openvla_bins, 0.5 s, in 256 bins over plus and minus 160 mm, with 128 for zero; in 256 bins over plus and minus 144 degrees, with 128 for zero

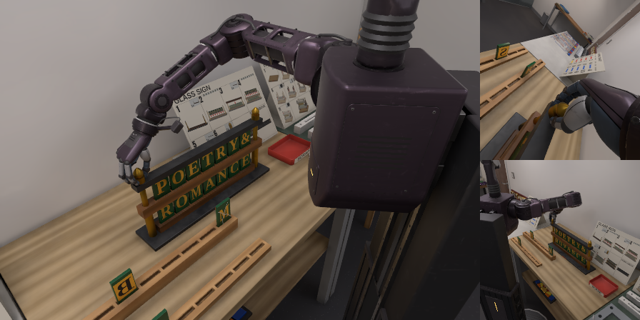R -251 44 824, 2 81 58, -67 44 -60, 18, tips 11 23 104, 21 53 105, 6 55 105, -8 36 47, -18 36 43. Base. Camera 729, -1 -82 -58

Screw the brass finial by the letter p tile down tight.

128 128 128 128 149 143 7 130 131 126 128 125 127 128 126 126 128 128 128 128 128 128 128 128 128
